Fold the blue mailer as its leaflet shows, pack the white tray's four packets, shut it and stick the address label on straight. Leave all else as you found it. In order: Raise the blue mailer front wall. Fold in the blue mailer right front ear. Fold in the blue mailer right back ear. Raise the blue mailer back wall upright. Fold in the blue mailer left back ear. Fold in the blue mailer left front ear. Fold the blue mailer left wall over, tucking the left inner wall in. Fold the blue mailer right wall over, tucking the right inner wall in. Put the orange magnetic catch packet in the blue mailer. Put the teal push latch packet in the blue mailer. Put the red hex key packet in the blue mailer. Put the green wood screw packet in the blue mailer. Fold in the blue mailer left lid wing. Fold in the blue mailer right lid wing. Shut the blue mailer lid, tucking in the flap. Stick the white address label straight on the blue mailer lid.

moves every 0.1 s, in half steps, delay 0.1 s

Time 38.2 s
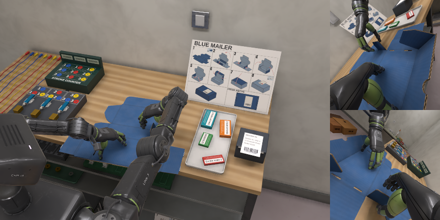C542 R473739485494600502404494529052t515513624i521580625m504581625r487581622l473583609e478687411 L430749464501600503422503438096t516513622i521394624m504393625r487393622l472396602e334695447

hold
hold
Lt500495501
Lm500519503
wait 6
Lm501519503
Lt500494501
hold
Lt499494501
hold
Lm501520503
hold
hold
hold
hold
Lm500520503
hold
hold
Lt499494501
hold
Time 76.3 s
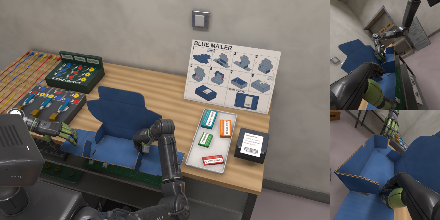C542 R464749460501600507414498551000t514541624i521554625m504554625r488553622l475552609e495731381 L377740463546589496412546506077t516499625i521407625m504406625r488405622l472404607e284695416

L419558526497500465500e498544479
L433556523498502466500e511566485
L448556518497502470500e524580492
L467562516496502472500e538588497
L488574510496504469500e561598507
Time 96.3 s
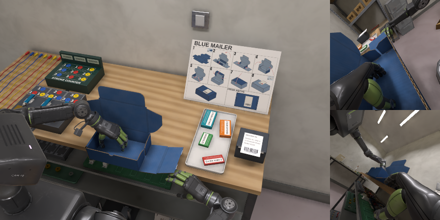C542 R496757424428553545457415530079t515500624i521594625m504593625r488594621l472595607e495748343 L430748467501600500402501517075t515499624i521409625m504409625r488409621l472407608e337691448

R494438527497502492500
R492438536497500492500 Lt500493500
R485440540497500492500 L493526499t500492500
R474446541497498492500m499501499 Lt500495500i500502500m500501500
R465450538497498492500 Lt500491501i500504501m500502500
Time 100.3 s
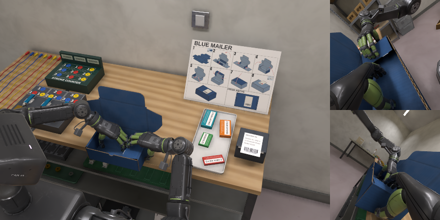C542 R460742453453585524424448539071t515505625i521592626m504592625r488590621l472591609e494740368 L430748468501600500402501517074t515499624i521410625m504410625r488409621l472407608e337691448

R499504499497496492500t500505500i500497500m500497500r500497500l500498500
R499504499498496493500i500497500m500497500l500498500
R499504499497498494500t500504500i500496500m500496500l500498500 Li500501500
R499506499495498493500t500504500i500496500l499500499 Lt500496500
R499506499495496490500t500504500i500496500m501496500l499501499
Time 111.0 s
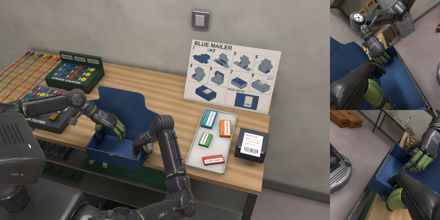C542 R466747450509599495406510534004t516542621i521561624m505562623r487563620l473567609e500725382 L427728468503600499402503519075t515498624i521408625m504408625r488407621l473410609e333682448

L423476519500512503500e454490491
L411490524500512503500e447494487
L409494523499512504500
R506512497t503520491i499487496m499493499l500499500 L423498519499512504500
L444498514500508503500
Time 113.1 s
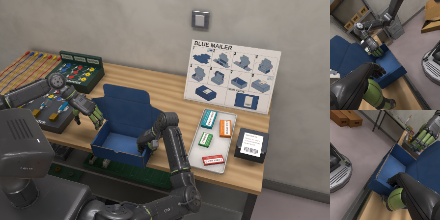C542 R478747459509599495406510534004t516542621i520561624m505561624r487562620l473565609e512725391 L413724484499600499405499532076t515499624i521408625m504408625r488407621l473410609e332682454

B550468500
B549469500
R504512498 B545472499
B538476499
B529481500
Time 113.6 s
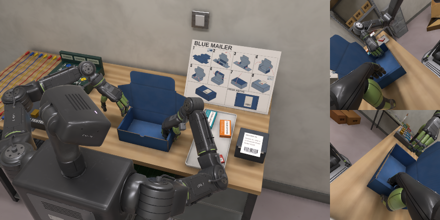C542 R502747479509599495406510534004t516542621i520561624m505561624r487562620l473565609e535725410 L437725504499600499405499532076t515498624i521408625m504408625r488407621l473410609e354682473

B519488500
hold
hold
hold
hold
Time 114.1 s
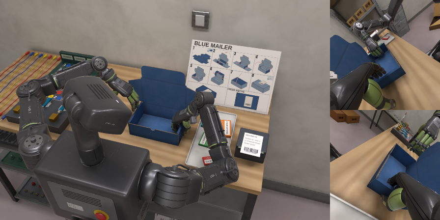C542 R506747482509599495407511534004t515541621i520560624m505561624r487562620l473565609e540725413 L440725507499600499405499532076t515499624i521408625m504408625r488407621l473410609e358682477

hold
hold
hold
hold
R501496499500500500500t501517493i500490497m500494498r500499500 L501498501
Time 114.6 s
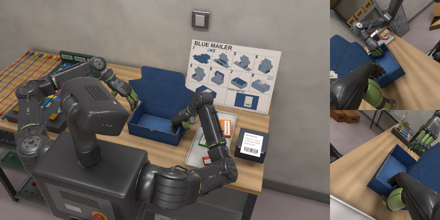C542 R506747482509599495407511534004t516541621i520560624m505560624r487562620l473565609e539725414 L440725508499600499405499532076t515499624i521408625m504408625r488407621l473410609e359682477

R501494499t500506498i500496499m500498499 L504496504500502500500
R501492499t500499500i500501500m500501500r500501500l500501500 L505496507501504499500
R500490497t500497500i500503500m500503500r500504500l500504500 L503494506501504499500
R498486496t500496500i500505500m500505500r500506500l500506500 L502496504501504499500
R498486496t500479501i500517500m500513500r500511501l500513500 L503496503
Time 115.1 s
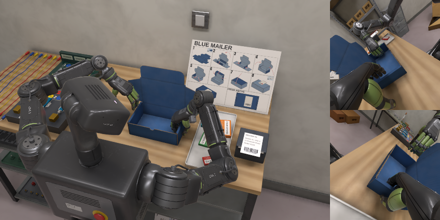C542 R506745482509599495407510534011t515538622i520564625m505564624r487565620l473568609e540725414 L442724510500600500406500535076t515499624i521408625m504408625r488407621l473410609e361682477

R500480497t500479502i500515500m500514500r500512501
R501468499i500509501m500510501r500510501l500508500
R501444499e516464515
R501424499i501500500l500502500e524446519
R513424498502500504500t500498501e529444510
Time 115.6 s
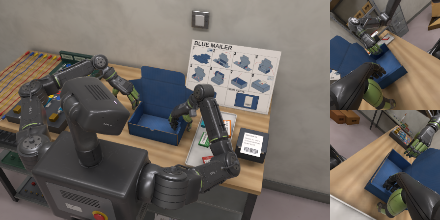C542 R506731483509599495407510534045t515517624i521577625m505577625r487578622l473580609e543717417 L442724510500600500406500535076t515498624i521408625m504408625r488407621l473410609e361682478

R524438500505500510500m499500500e527458500
R536464503508500512500
R538486502506500514500
R524496500505502510500
hold
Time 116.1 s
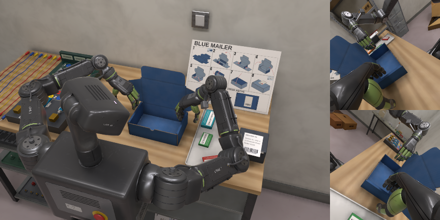C542 R513725484499600500406499535047t515516625i521578625m504577625r487578622l473580609e548712415 L442724510500600500406500535076t515499624i521408625m504408625r488407621l473410609e361682478

hold
hold
hold
hold
R501500496 L497498497
hold
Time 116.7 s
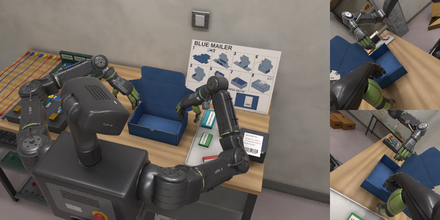C542 R513725483499600500406499535047t515516625i521578625m504577625r487578622l473580609e548712415 L442724510500600500406500535076t515499624i521408625m504408625r488407621l473410609e361682478

hold
R500498497
hold
R500500497
R500514500499498499500 L500512497
R500528503 L501526496
R499532501 L500528497
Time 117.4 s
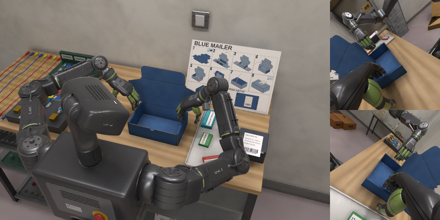C542 R514729484500600499406500534047t515516625i521578625m504577625r487578622l473580609e548714414 L442727510500600500406500535076t515498624i521408625m504408625r488407621l473410609e361684477

R499526499 L500524497
R500522497 L500522497
R501530499 L499526499
R504536498i500501501m501502500 L499534499500500503500
R504538498i500502502m501503501 L499538499
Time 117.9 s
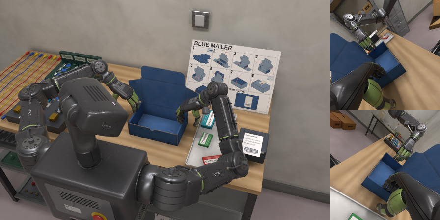C542 R513731484498600502406497534045t515516625i521576624m504576624r487578622l473580609e547716413 L442730510504600500406504534076t515499624i521408625m504407624r488407621l473410609e360686477

R504540498 L499540499m501500501
R504542498i500503502m501504502 L500542500m501500502
R506544500i500504502
Rm500504502 L500542500
Ri501505502
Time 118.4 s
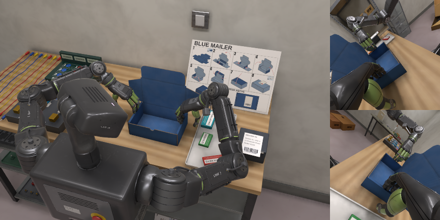C542 R513731484496600503406495534045t515516625i521576625m504577625r487578622l473580609e547716413 L442730510506600500406506534075t515499624i521409625m504408624r488407621l473410609e360687477

Ri501505502
Ri501506502 Li501499501m501499503
R504544498 Li501498501
Rm499504501
R504542498t500496500i501512501m499509501r500505500l500503500 L499542499
R508526497494498489500i501513501m499510501 L499534499i500497500
R515508492i501514501m499509501l500503500 L499526499
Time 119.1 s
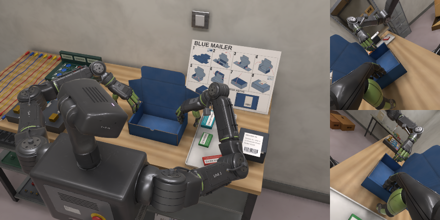C542 R513731484496600502406496534050t515514625i520578625m504581625r487580622l473582609e548716413 L442730510507600500406506534075t515499624i521409626m504408625r488407621l473410609e360687477

R535498483498494490500i501512500l500502500 L499524499m500498502
R558492472504490493500i501506499m500502500 Li500499499m500497503
R576492467505488494500i500495499m501497499 Li500501499m499497503
R582496472506486497500i500492499m501495499
R582504499506488497500m501495500 Lm499497503
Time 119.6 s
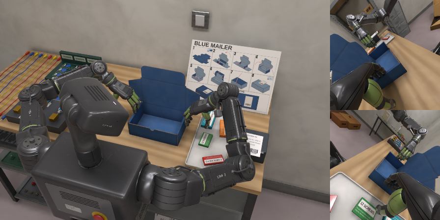C542 R528730478501600505404500527060t515512625i521587625m504587626r487583622l473585609e554713406 L442730510505600500406504535076t515499624i521407625m505409625r488407621l473410609e360687477

R579506526507490498500m500496500
R574510546507490498500
R571512556506490497500 Lm499495502
R565518554504490498500
R557524547504492498500 Lm498495502
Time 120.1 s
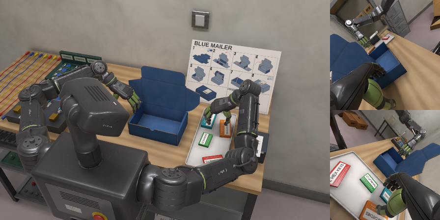C542 R549733487501599510401499517056t515512625i521583625m504583625r487583622l473585609e551703417 L442730510504600500406504535075t515499624i521408625m505409625r488407621l473410609e360687477

R537532531
R518536516503498497500 Lm498495503
R507526507
L497526497m498495503
R500500500
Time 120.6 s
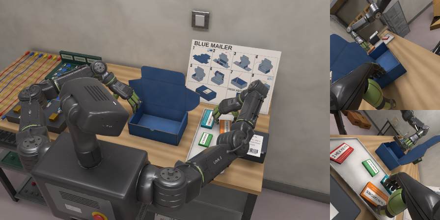C542 R556740492501599512401500514056t515512625i521583625m504583625r487583622l473585609e547698423 L442730510505600500406504535075t515499624i521408625m504409625r488407621l473410609e360687477

hold
Lm498494502
R501508501500502500500 Lm498493502
R503518500500504500500
R503522500
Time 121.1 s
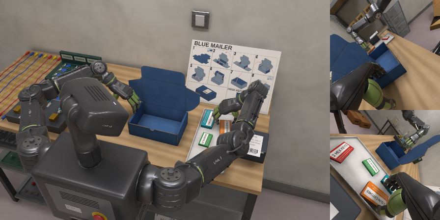C542 R557742492502599512401500515056t515512625i521583625m504583625r487583622l473585609e547699422 L442730510505600500406504535075t515499624i521408625m504408625r488407621l473409609e360687477

R501522499500502500500
R497518500
R494510500 Lm498493502
R490506502
R490508502
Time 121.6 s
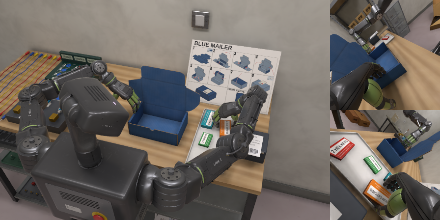C542 R556746492503599512401501516059t515509625i521583625m504583625r487583622l473585609e547701422 L442730510505600500406504535076t515499624i521408625m504408625r488407621l473409609e360687477

R492510503 Lm498492502
R493514502t500505500 Lm498492503
R493516502t500507499
R496518502t500509499
Rt500511500
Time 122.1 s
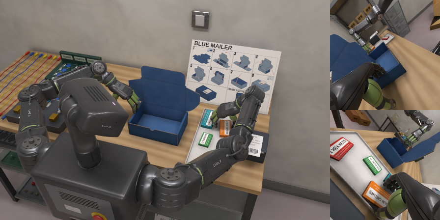C542 R555746493504599512401502517063t515505624i521583625m504583625r487583622l473585609e547703421 L442730509505600500406504535076t515499624i521408625m503408626r488407621l473409609e360687477

Rt500512500 Lm499492502
Rt500514500
Rt500515500
Rt500516500
R499512501t500517500 Lm500491501
R499510501t501518500
R501504501
R501500501t501517499
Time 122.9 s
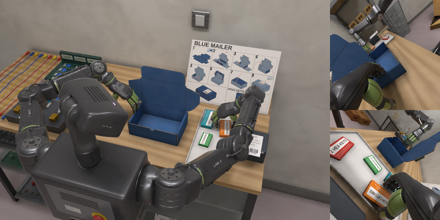C542 R556746492504599512401502517059t515508624i521583625m504583625r487583622l473585609e547702421 L442730510504600500406504534076t515499624i521408625m504408625r488407621l473409609e360687477

R499498501t501516499
R494496500
R492498500500498503500t500507499
R493498502t500501500
R494502500t500498500 Lm498492503
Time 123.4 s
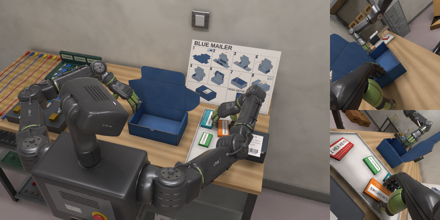C542 R555746493502599512401500515045t515523624i521583625m504583625r487583622l473585609e547702422 L442730510505600500406504535076t515499624i521408625m505407625r488407621l473409609e360687477

R496504499t500496500i499499501
R497508500t500495500
R499512501t500494500
R500512500t500495501
R501508499t500495501
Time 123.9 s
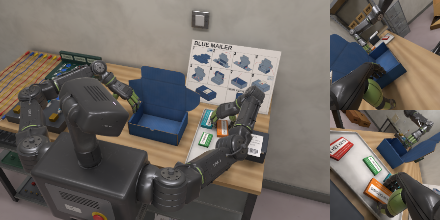C542 R554748493502599512401500515052t515515624i521582626m504582625r487583622l473585609e546703422 L442730510505600500406504535076t515499624i521408625m504408625r488407621l473409609e360687477

Rt500496500
hold
Lm498491502
Rm500502500
Rt500505500i500496499m500496500r500495500l500494500
hold
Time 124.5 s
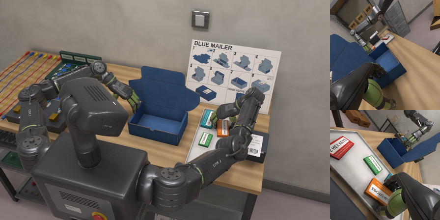C542 R554748493501599512401500515055t515511624i521582626m504581625r487583622l473585609e546703422 L442730510505600500406504535076t515499624i521408625m504408625r488407621l473409609e360687477

Rt500505500i501495499m500496500r500495500l500494500
Rt500504500i501495500m500501500r500495500l499494500
Rt500499500i500499500r500495500l499494500
Rt500504500m500499500r500499500l500498500
Rt500509499i500498500m500497500r500499500
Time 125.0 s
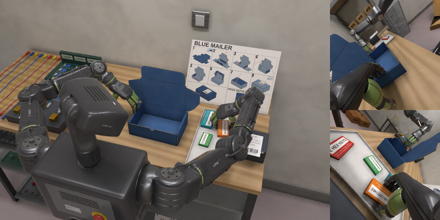C542 R554748493502599512401500515049t515514624i521577625m504579625r487576622l472574609e546703422 L442730510505600500406504535076t515499624i521408625m504407625r488407621l473409609e360687477

Rt500513499i500495500r500498499
R501502501
R501490501i500493499m500496499l500499500
R501472501t500511498i500492499 Lm498491502
R501446499m500496500
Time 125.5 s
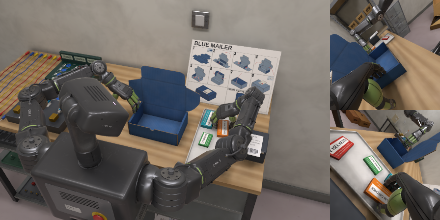C542 R554747493502599512401500515045t516517625i521577625m504577625r487576621l473575609e546702422 L442730510505600500406504535076t515499624i521408625m504408625r488407621l473409609e360687477

R500428497i500493499
R493432493500510500500 Lm497491502
R485448487499520499500e527512465
R478470477499528499500
R470486473499532501500
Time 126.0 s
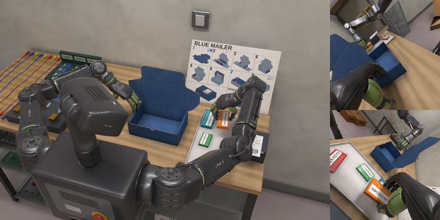C542 R551731490505599511404501528045t516516624i521577625m504577625r487576621l473574609e552703415 L442730510505600500406504535076t515499624i521408625m504407625r488407621l473409609e360687477

R469494472500536503500
R468494473501536501500
R468494473500536500500
R468494473499538501500
R468494473499538501500 Lm498491502
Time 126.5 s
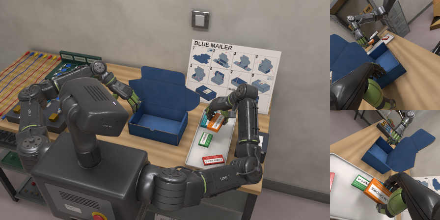C542 R543729483508599510417501556045t516516624i521577625m504577625r487576621l473574609e557713400 L442730510505600500406504535076t515499624i521408625m504408625r488407621l473409609e360687477

R468496473500536500500
R468496473500536500500
R469494475499536501500
R462494485499538501500
R455496496499538501500
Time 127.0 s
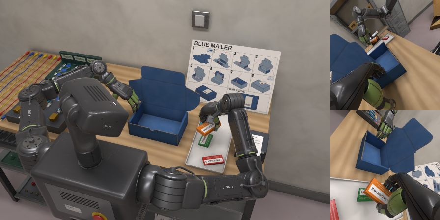C542 R534728476510599507442500581045t516516624i521577625m504577625r487576621l473574609e559716392 L442730510505600500406504535076t515499624i521408625m504408625r488407621l473409609e360687477

R441500511500536500500
R433500523500536500500
R431498529500538500500
R431498532500538500500
R429500530500536500500 Lm499491502
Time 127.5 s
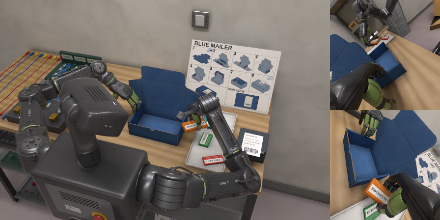C542 R515727481512599503477500597045t516516624i521577625m504577625r487576621l473574609e551719404 L442730510505600500406504535076t515499624i521408625m504407625r488407621l473409609e360687477

R429500530500536500500
R429498530500536500500
R431498529500536500500m501497499r501499500
R431500529500538500500
R431502529500536500500
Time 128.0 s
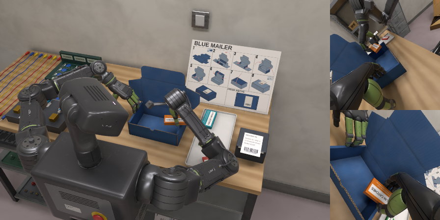C542 R495727489512599498512500599045t516516624i521577625m504577625r488576621l473574609e534720423 L442730510505600500406504535076t515499624i521408625m504407625r488407621l473409609e360687477

R439512526500532500500
R451526521500526500500e460488532 Lm498492502
R472554513500516500500e498486509
R492578506501508501500e514506488
R501576501
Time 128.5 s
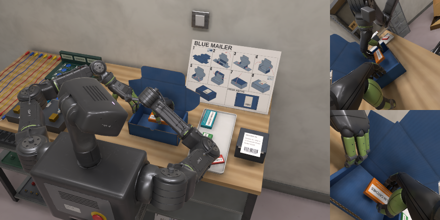C542 R484736494512599496531500595045t516516624i521577625m504577625r488576621l473574609e527718429 L442730510505600500406504535077t515499624i521408625m504406625r488407621l473409608e360687477

R501558499 Lm498493502
R503536500
R503524500
R503510500
R501504499
